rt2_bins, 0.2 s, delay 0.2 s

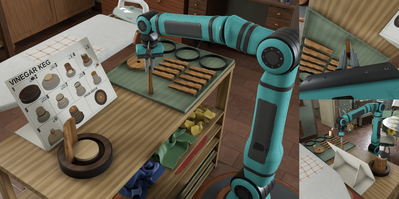R 626 -49 133, 0 0 -100, 67 74 0, 10. Camera -172 965 938, 49 -63 -60, -79 -62 0

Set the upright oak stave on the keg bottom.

0 127 144 149 128 128 148 255
